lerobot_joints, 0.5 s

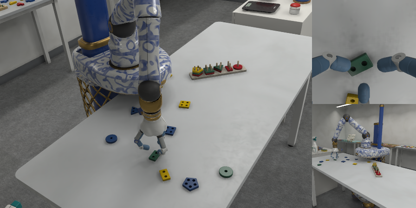R joints 13 45 -15 113 26 26 -96, 437 -183 29, -1 1 -100, 66 75 0, 41, tips 0 -29 132, 25 15 132, -25 14 132. Torso joints 537. Base. Camera 1133 -716 833, -64 51 -57, 66 75 -7
{"j1.pos": 13.3, "j2.pos": 45.3, "j3.pos": -15.4, "j4.pos": 112.6, "j5.pos": 25.9, "j6.pos": 25.9, "j7.pos": -96.5, "grip.pos": 29, "thumb_x.pos": 0.0, "thumb_y.pos": -28.9, "thumb_z.pos": 132.4, "index_x.pos": 24.7, "index_y.pos": 14.6, "index_z.pos": 132.4, "middle_x.pos": -24.6, "middle_y.pos": 13.9, "middle_z.pos": 132.3, "t1.pos": 537.2, "forward.pos": 0.0, "left.pos": 0.0, "turn_left.pos": 0.0}

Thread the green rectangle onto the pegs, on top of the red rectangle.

{"j1.pos": 13.8, "j2.pos": 46.1, "j3.pos": -14.8, "j4.pos": 112.5, "j5.pos": 26.2, "j6.pos": 24.8, "j7.pos": -96.8, "grip.pos": 29, "thumb_x.pos": 0.0, "thumb_y.pos": -28.1, "thumb_z.pos": 132.4, "index_x.pos": 24.8, "index_y.pos": 13.8, "index_z.pos": 132.5, "middle_x.pos": -24.2, "middle_y.pos": 13.6, "middle_z.pos": 132.4, "t1.pos": 537.2, "forward.pos": -0.1, "left.pos": 0.0, "turn_left.pos": 0.0}
